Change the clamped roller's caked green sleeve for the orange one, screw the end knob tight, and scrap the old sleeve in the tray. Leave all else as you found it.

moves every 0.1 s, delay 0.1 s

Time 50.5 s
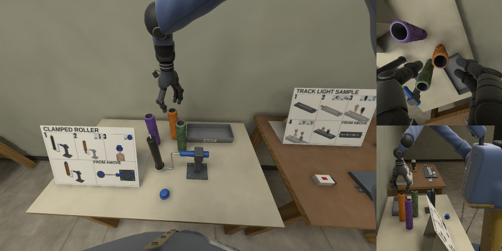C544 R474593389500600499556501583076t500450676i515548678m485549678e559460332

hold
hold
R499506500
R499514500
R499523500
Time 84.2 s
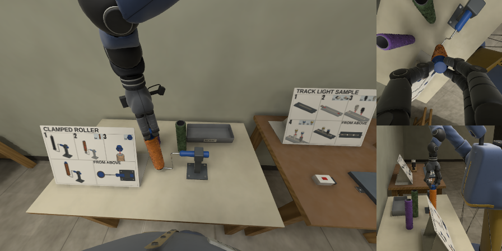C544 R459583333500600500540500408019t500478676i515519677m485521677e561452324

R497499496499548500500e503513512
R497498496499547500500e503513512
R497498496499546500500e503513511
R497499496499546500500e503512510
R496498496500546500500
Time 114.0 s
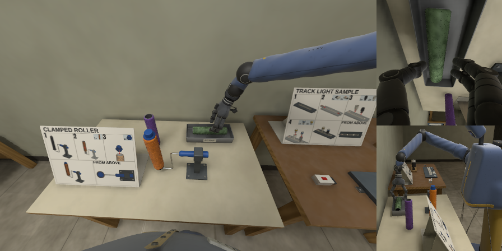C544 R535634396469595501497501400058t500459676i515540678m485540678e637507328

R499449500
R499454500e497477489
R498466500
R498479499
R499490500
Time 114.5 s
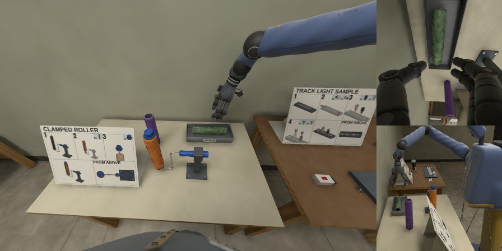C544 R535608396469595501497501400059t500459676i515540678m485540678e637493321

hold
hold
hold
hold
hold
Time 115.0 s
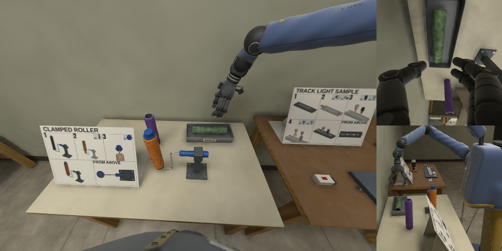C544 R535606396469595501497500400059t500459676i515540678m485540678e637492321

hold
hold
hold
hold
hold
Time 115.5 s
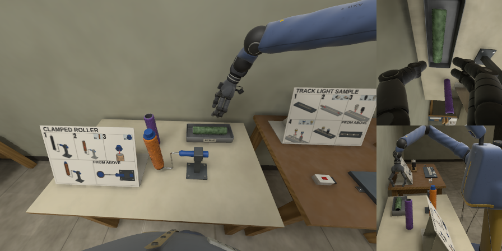C544 R535606396469595501497500400059t500459676i515540678m485540678e637492321

done
